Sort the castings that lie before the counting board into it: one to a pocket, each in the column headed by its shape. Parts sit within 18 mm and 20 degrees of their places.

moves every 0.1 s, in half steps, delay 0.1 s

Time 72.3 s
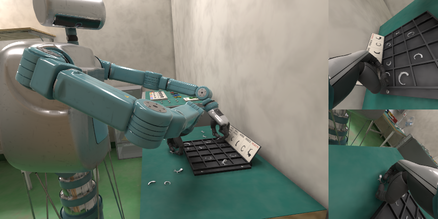C513 R505594439500600500451500587007t518531606i518563607m506543574e489533358 L557588453500600500442500582000t518462606i519448608m507455562e484522506

hold
hold
hold
Rt500503500i500498501 L501508502t501497499i501503498
Rt500505500i500495501 L501516502t500499499i500501499
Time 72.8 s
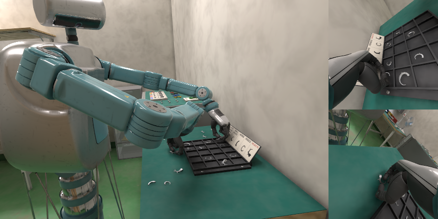C513 R505594439500600500451500587007t518531606i518563607m506543574e489533358 L557588453500600500442500581000t518462606i519448608m507455562e484522506

Lt500501500i500499500
Ri501495500 Lt500502500
Ri501495500 Lt500502500i500498500
Rt500501500i501495500 L497496499500502500500t500503500i500497500
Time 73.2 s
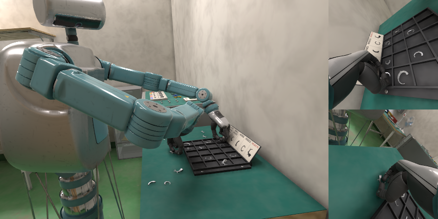C513 R505594439500600500451500587000t518536606i519558608m506543574e489533358 L557590454500600500442500581000t518463606i519447608m507455562e483523505

Rt500502500i500495500 L489484505500506500500t500506502i499492500m500500502
Rt500503500i500495500 L474470512500512500500t500507500i498489500m500501506e499478550
Rt500503500i500497500 L447466525500520500500t500504500m500502507e490474580
R501504497t500499499i500500499 L423470535498528501500i499496500m500501507e479480597
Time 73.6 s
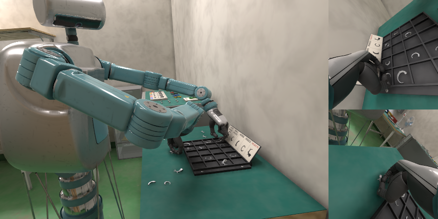C513 R505594439500600500451500587000t518538607i519553608m506543574e489533358 L553586455501600500447500585008t518470607i518438608m507456566e483519515

Rt500501498i500498498m500500498 L408482542499534503500m500500506
Rt501502498i501497498m500500497 L402492544501536502500
Rm500500497 L401496542501536502500
Rm500500497 L399498543498536501500
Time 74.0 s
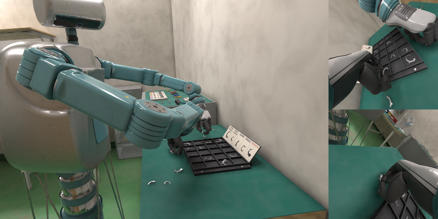C513 R505594439500600500451500587000t518538605i519552607m506544572e489533358 L534582464501600501469500595009t518470606i518435608m507457573e475518534

R499496498t500503499i500497499m500500497 L399502543499536503500m500500501e454498565
R500488500m500500497 L401506545499536503500e455494560
R504474502t500502499m500500497 L404506543499536503500
R508466505t500501500i500499500m500500497 L407506541499534503500
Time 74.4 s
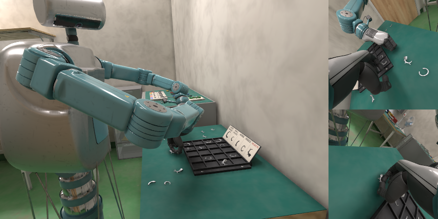C513 R505593439500600500451500587000t518538606i519552607m506544568e489532358 L513583473501600500494500600009t518470606i518435608m507457574e465517547

R510462505m500501498 L430504531501526502500
R509468506m500501500e509478503 L454504520501516502500
R507482503i500498499m500500501 L478504510500508500500
R503494501
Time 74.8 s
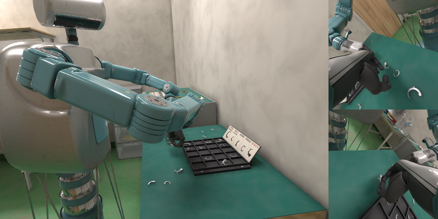C513 R507586440500600500451500587000t518538606i519552607m506544566e491528358 L500583478500600500510500600009t518470606i518435608m507457574e459517553

hold
hold
R500500500
R505498490500502500500 L498506501
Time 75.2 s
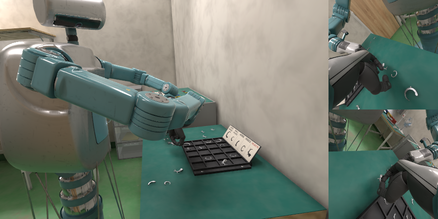C513 R507585440500600500451500587000t518538606i519552607m506544567e491529358 L499584478501600500510500599009t518470606i518435608m507457574e459517553

R513496472500506500500 L492518503
R526494448500514500500 L489530502
R536494427500522500500 L490536499
R544496413500530500500 L493534500500502500500
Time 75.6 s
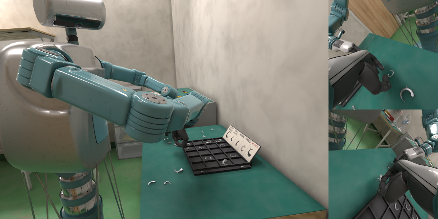C513 R512584430500600500459500591000t518538606i519552607m506544567e489527350 L498589479500600500510500599009t518470606i518435608m507457574e458520552

R545498407500532500500 L496530500
R544504410500532500500e472486437 L500522500
R544514413500532500500 L500514500
R537520424500526500500 L500506500
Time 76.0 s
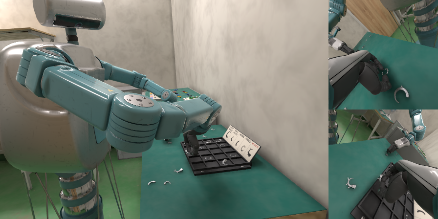C513 R522585411500600500482500598000t518538606i519552607m506544567e483525336 L497594479500600500511500599009t518470606i518436607m507457574e458522552

R525520446500518500500
R515514471500510500500
R507506488 Li500500501
R502502496497502499500
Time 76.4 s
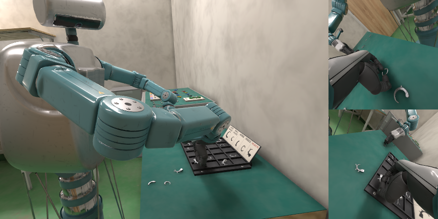C513 R525588404500600501491499600000t518538606i519552607m506544567e480526333 L497594479500600500511500599009t518470606i518436607m507457574e458522552

R500500500
R499500503500500500500
hold
R500500500
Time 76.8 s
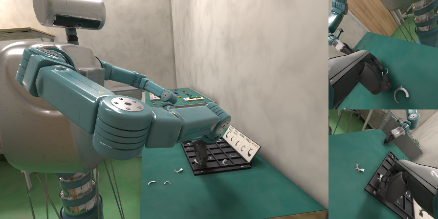C513 R525588404500600500491500600000t518538606i519552607m506544567e480526333 L497594479500600500511500599009t518470606i518436607m507457574e458522552

Rm500500501 Lt500497500i500503501
R500508500t500501500i500499500 Lt500495500i500505500
R500514500t500499500i500501500m500500499
R500512500t500498500i500502500m500500499 Li501505500
Rt500497500i500502500 Li501505501
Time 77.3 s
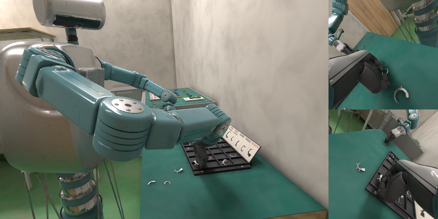C513 R525590404500600500491500600000t518537606i519552608m506544567e480527333 L497594478500600500511500599003t518466606i518440607m507457574e458522552

Rt500495500i499507500m500500502 Lt500499500
R498496501t500495500i499508500m500499503 Lt500498500i500505500
R489484498500498500500t500498500m500498504 Lt500497500i500505500
R478470492500494500500m500499504 Lt500497500
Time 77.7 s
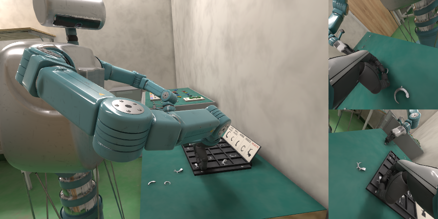C513 R525590404500600500491500600004t518532606i518560607m506543569e479526333 L497594478500600500511500599000t518464607i519446608m507457574e458522552

R457464485500490500500m500501504 Lt500497500
R437468479500488500500m500500502 Lt500496500i500502500
R422480474500486500500m500501502e464478452 Lt500496500
R419492474501484502500 Lt500500499i500501500
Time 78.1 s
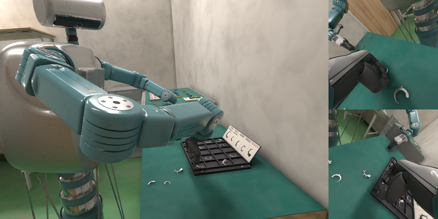C513 R515583400501600500483500599004t518533606i518561608m506543573e474522324 L497594478500600500511500599000t518461607i519448608m507457574e458522552

R418498472501484502500 Lt501498498i501503498m500500498
R416504473499484503500 Lt501497497m500500497
R417506475498484501500 L501496502i500504498m500500497
R424506475500486500500 L501488502m500500497
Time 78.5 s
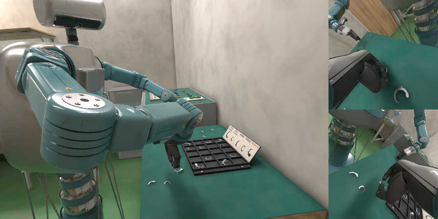C513 R497583394500600500472500596005t518533606i518561608m506543574e464520316 L497594479500600500511500599000t518461606i519448607m507457572e458522552

R442506480501490502500 L504474500m500500497
R463504486501492502500 L509466499i501503498m500500497e507478503
R482502495 L511464498
L511470498t500497499m500500497
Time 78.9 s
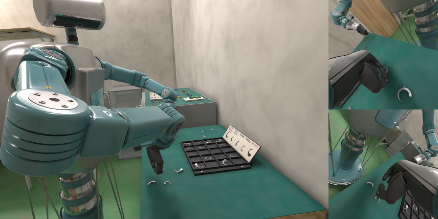C513 R486584390500600500465500594005t518533606i518561608m506543574e459518312 L498588479501600500511500599000t518461606i519448608m507457568e459519552

L506482498
R500500500
Lm500499498
hold
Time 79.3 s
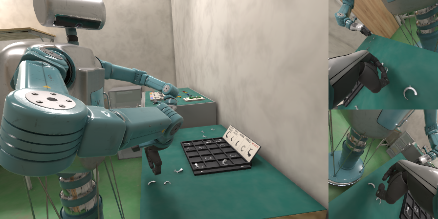C513 R486584390500600500465500594005t518533606i518561608m506543574e459518312 L499585478500600500511500599000t518461606i520448608m507456565e459518552

hold
R496510498 L507498481500494500500
R493518497 L517496456500488500500
R492524495 L527496431500478500500
R492526495 L535496413500470500500
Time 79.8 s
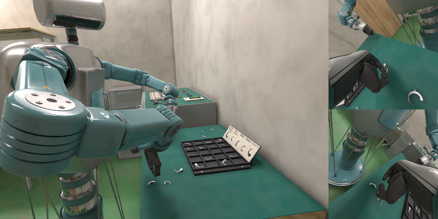C513 R485586390500600500465500594005t518533606i518561608m506543574e459519312 L502585472500600500505500600000t518461606i520448608m507456564e463519548

R492526498 L537494405500466500500e551498443
R494524499 L537494402500466500500e552496436
R500522500 L537498402500466500500e548500431
R500518500 L537500402499464498500e542504425
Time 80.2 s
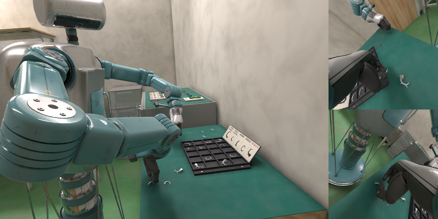C513 R484591390500600500465500594005t518533606i518561608m506543574e458521312 L510584453500600501481499598000t518461606i520448608m507456564e474518534

R500514500 L537502402499464498500
R500510500 L537504402499464498500
R500508500 L537512405500464500500
L534516412500466500500
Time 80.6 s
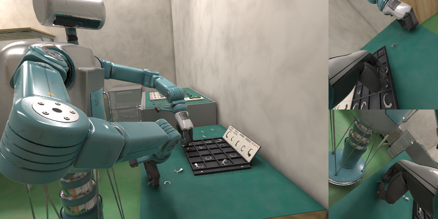C513 R484594390500600500465500594004t518533606i518561607m506543574e458522313 L518584432500600500457500590000t518461606i520448608m507456564e481521516

L528518432499474498500
L517518456499484498500
L509510480499492498500
Ri499501501 L503504493
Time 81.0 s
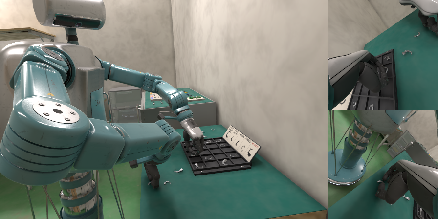C513 R484594390500600500465500594004t518533606i518561607m506543574e458522313 L523588419500600500443500582000t518461606i520448608m507456564e483525505

hold
Rt500499501
hold
Rt500505500i500496501 L501504502t500499500i500502499
L501512502t499500500i500501500
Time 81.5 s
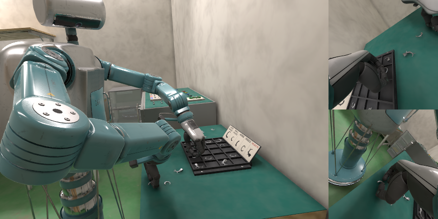C513 R484594390500600500465500594004t518533606i518561607m506543574e458522313 L523588419500600500443500582000t518461606i520448608m507456564e482525505

Ri501495500 L500516500t500501500i500499500
Ri501495500 Lt500502500i500498500
Ri501495500 L500502500t500503500i500497500
Rt500501500i500496500 L501498502t500507501i499491500m500501504
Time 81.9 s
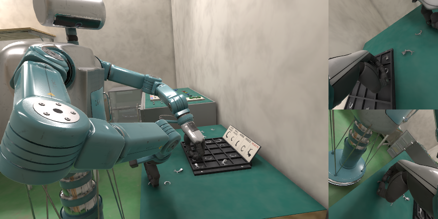C513 R484594390500600500465499594000t518538606i519555607m506543574e458522313 L523590419500600500443500582000t518462606i519447608m507456564e482527505

Rt500502500i500496500 L503490508500496500500m500500506
Rt500499500i500499500 L505476518500490500500t500504500m500500506e505482518
R502504499t500502498i500498499m500500499 L512468540500482500500i499498500m499500505
Rt501504497i501496497m500500497 L519468566500472500500m499501504
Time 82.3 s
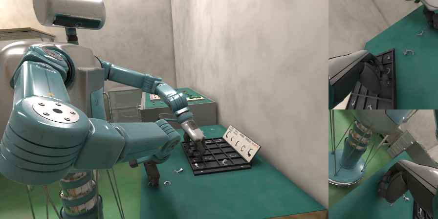C513 R484594390500600500465499594000t518537607i519553608m506543574e458522313 L523587422500600500439501579006t518468607i519439608m507456571e482524509

Ri501496498m500500497 L524476585501464502500m500500503
Rt500504498m500500497 L526486593501462502500
R501502497m500500497 L526494595500460500500
R501498497m500500497 L527498597500460500500e479496559
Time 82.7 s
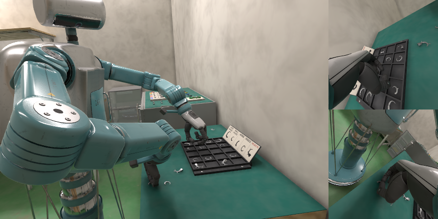C513 R484594390500600500465499594000t518538606i519553607m507544570e458522313 L528582440500600500421500561006t518468606i518438608m506456574e479523522

R501494497m500500497 L527500597500460500500e480492553
R500488500 L527500597503460501500
R501484502m500500497 L525500598503462501500
R504482502 L527500597500462500500
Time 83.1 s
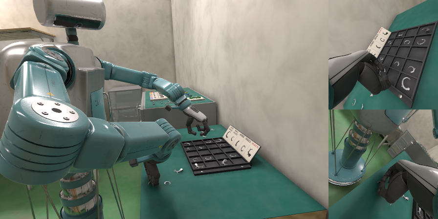C513 R484593390500600500465500594000t518538606i519553607m507544567e458521312 L534582460500600500406500535006t518468606i518438608m507456574e474522533

R506482501 L527504597500460500500
R506484501m500501498 L527504597500460500500
R506484501 L526504595500462500500e481494529
R506484501 L525506594502462499500e485492524
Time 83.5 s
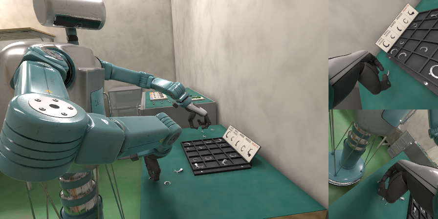C513 R485589390500600500465500594000t518538606i519553607m507544564e459520312 L539583481500600499400500507006t518468606i518438608m507456574e469522541

R506484501 L522506579502468499500
R504486502 L515504557500476500500
R504490502 L509502532500486500500
L503500512
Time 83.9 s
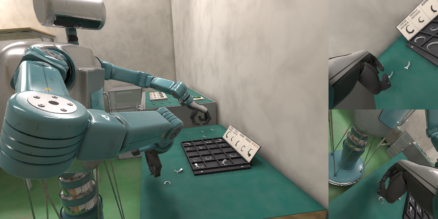C513 R486586390500600500465500594000t518538606i519553607m507545563e459519312 L543584496500600499401500486006t518468606i518438608m507456574e466522543

L501500502
hold
hold
R515498516500506500500 L500510496
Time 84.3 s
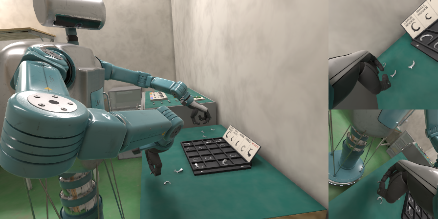C513 R486586390500600500465500594000t518538606i519553607m507545563e459519312 L543584497500600500401500485006t518468606i518438608m507456574e466522543

R532496534500510500500e532506520 L501520490
R552494555500518500500 L502530489
R566494569500526500500 L502532492
R573494577500530500500 L500530493
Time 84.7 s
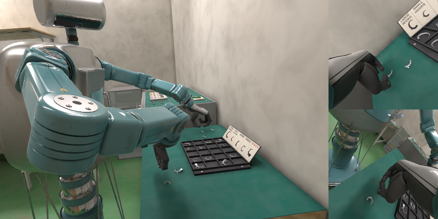C513 R496585401499600500477500597000t518538606i519553607m507545563e468522319 L543589495500600500401500485006t518468606i518438608m507456574e467525541

R574496578500530500500 L500526496
R574498578499530498500 L500520500
R573504577501532497500 L498516501
R572510575501532497500 L500510500
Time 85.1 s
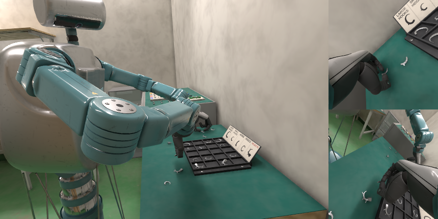C513 R511584417499600500500500600000t518538606i519553607m507545563e479527332 L543594494500600500401500485006t518468606i518438608m507456574e467527540

R569516570502528499500 L502506499
R552518555500522500500e528508555
R534518535499514498500
R517512515501508497500
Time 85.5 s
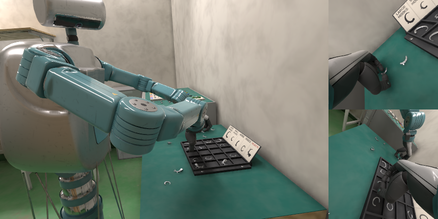C513 R522588429499600500516501599000t518538606i519553607m507545563e486529345 L543594494500600500401500485006t518468606i518439607m507456574e467527540

hold
hold
R500500500 Lt499500500i500499501
hold
R500504500t500502499i500498499 Lt500495500i501504501
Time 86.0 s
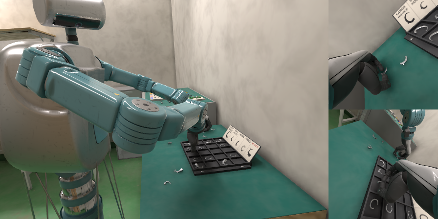C513 R523588430500600500517500599000t518538606i519553607m507545563e486529345 L543594494501600500401500485006t517468606i518439607m507456574e467527540

R500512500t500499500i500499500
R500514500i500501500 Li500505500
R500510500t500498500i500502500 Lt500498500i500505500
R500502500t500498500i500503500 Li500505500
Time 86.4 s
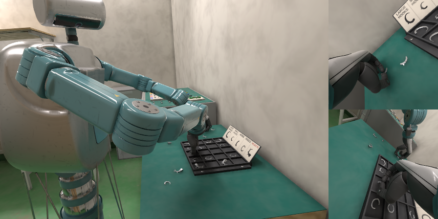C513 R523590430500600500517500598000t518537606i519554608m507545563e485530345 L544594494501600500401501485000t518463606i519444608m507456574e467527540

Rt500493500i499509500m500499504 Lt500499500i501505500
R497490495500502500500t500495500m500500506 Lt500498500
R493476485500506500500m500500506 Lt500501500i500501500
R482466469500512500500i499502500m500500506 Lt500499498i500502498m500500499
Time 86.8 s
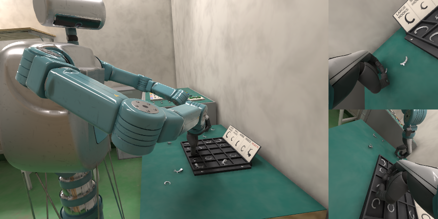C513 R522588429500600500519500598007t518531606i518562608m507544569e485529343 L544594494501600500401501485000t518463607i519447608m507456574e467527540

R471464447500520500500m500499505 Lt500496497i500504497m500500497
R461472432500526500500t500500501 L498500501i501504498
R457488426500530500500 L498492501m500500497
R456500424499530503500 L499482503m500500497
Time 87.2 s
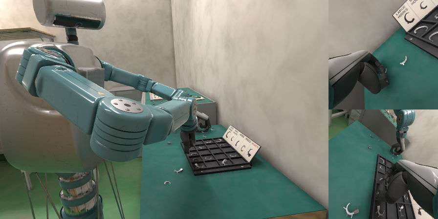C513 R515583416501600500536500593007t518531607i518563608m507543573e476526329 L543594494500600500401500485000t517462606i519448607m507456571e467527540

R456506424499528503500 L500468507t501498500i500501500m500500497
R462506437500524500500 L499464510m500500497
R474506455500518500500 L498466511i500502499m500500497
R487504475 L498474508t500498499i500503499e502480511
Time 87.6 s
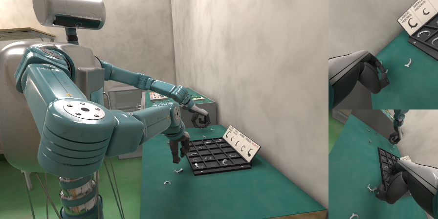C513 R507584402500600500552500585007t518531607i518563608m507543574e465523317 L543587496500600500401500485000t518462606i519447608m507456567e466524542

R494502490 Lt500497499
R499502498 Li501503498
R500500500500502500500 Lm500500499
R500500500 Li501504498
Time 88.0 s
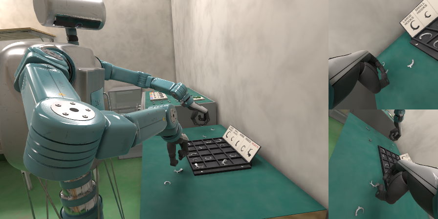C513 R507584401500600500553500585007t518531607i518563608m507543574e463523316 L543585496500600500401500485000t518462606i519448608m507456566e466522543

hold
R500502500 L500500496
R497510502 L500498478500498500500m500499499
R493518504 L501496454t501496498
